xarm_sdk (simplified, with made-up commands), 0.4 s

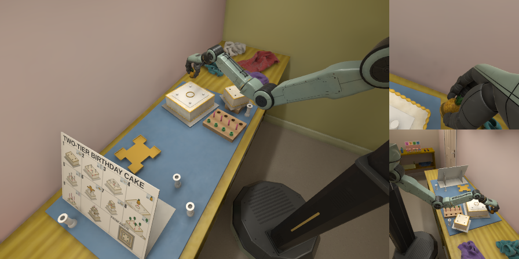R 816 305 135, 24 4 -97, 92 32 24, 26, tips 20 32 149, 31 77 150, 8 78 150, -13 50 68. Base. Camera -168 654 790, 62 -23 -75, -35 -94 -1
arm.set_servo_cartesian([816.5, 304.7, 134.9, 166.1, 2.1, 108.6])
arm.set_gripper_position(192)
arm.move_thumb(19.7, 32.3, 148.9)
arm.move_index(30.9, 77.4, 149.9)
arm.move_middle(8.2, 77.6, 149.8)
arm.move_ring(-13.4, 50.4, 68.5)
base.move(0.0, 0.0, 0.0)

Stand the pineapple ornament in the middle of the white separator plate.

arm.set_servo_cartesian([734.7, 330.8, 173.6, 166.0, 2.1, 110.6])
arm.set_gripper_position(82)
arm.move_thumb(20.7, 43.0, 146.8)
arm.move_index(29.8, 71.3, 148.1)
arm.move_middle(8.1, 73.8, 148.7)
arm.move_ring(-13.4, 51.0, 67.2)
